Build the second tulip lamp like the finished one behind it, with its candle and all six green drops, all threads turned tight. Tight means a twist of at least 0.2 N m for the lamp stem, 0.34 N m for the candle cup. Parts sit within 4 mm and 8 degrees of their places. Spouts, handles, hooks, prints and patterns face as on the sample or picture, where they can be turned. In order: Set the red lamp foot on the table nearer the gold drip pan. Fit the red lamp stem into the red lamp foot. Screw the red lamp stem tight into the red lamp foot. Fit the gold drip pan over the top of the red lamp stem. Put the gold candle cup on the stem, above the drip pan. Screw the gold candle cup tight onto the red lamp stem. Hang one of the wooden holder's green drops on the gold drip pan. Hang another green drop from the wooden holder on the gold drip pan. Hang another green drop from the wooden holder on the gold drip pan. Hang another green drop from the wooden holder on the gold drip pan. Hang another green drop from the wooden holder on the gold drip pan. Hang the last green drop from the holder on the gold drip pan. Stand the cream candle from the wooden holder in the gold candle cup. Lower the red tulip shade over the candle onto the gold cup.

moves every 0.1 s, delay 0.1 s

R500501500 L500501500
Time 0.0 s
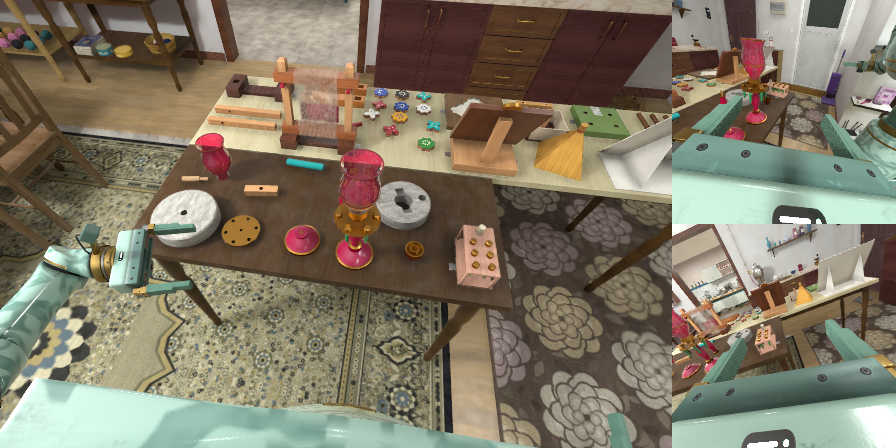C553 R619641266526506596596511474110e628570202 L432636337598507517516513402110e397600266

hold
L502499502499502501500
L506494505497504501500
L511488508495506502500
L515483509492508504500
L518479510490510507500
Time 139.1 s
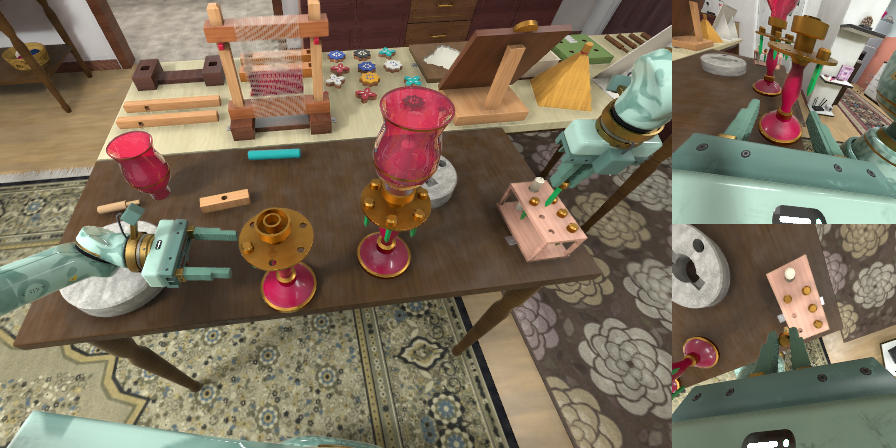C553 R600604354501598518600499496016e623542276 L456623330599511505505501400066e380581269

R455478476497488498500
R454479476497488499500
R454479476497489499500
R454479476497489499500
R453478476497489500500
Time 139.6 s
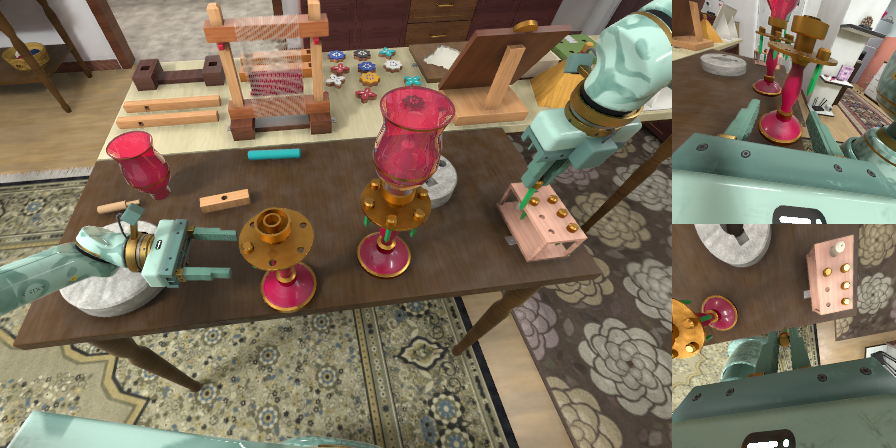C553 R576591342502599515598496517016e622535277 L456623330599511505505501400066e380581269

R453478476497489500500
R454479476498490501500
R454479476499491502500
R453478476499492502500
R453478477499492502500
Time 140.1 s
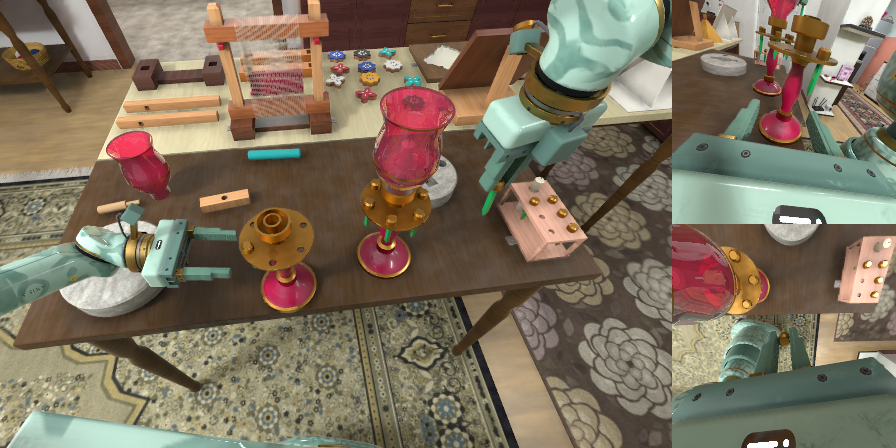C553 R550578328498599512593497536016e613526285 L456623330599511505505501400066e380581269

R452480479500491502500
R450483482500490502500e472484518
R447488487500489502500
R445491492500488503500
R445496498501487503500
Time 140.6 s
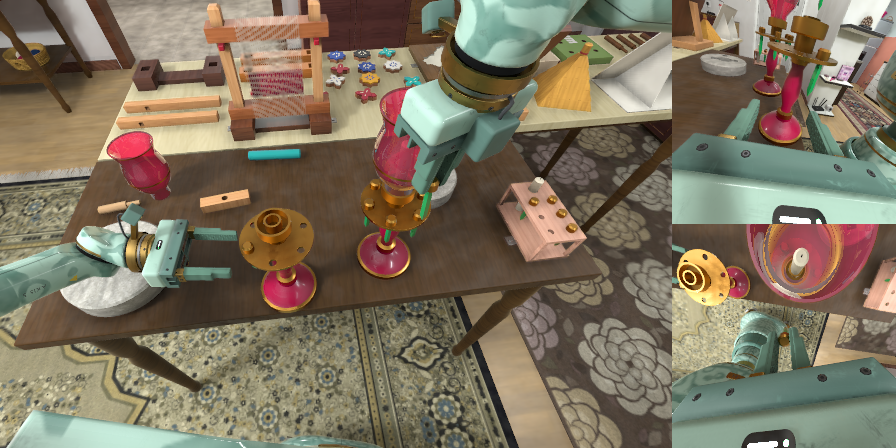C553 R526570320494599511586499551016e601521293 L456624330599511505505501400066e381581269

R445500503501487502500
R445504507501486502500
R445507511501486502500
R446510514502486502500
R447512515502486502500
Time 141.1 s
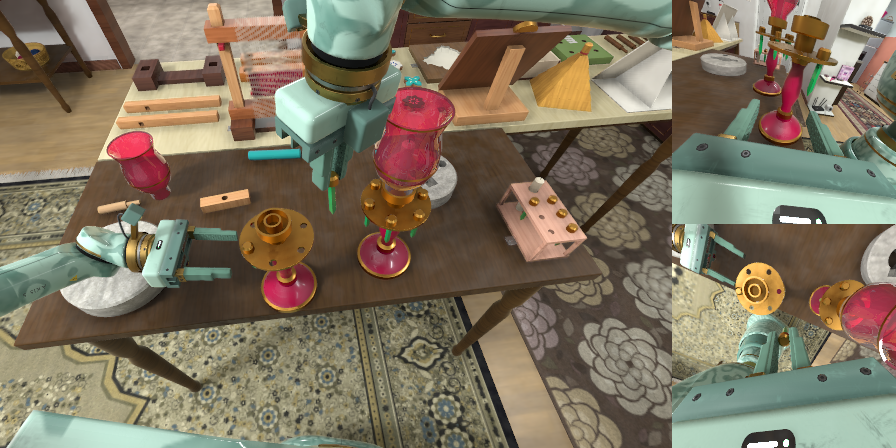C553 R496571323489599509571501571016e576520302 L456624330599511505505501400066e381581269

R448512516502485502500
R449514516502486502500
R456523514502488502500
R465533512502490502500
R480534508502494501500
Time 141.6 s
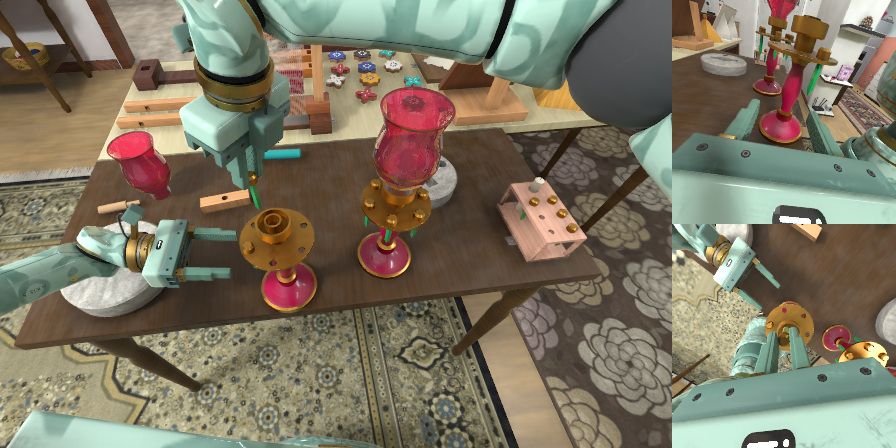C553 R471580330484598508551501586016e550526304 L456624330599511505505501400066e381581269

R493529504
R500518501
R501509500
hold
hold
